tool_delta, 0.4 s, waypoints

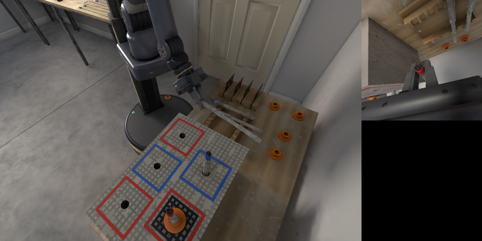R 53 451 420, 48 69 -54, 77 -3 63, 14. Base. Camera 609, -5 79 61, 100 6 0

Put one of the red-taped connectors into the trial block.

R381417446522487529486 B500500500
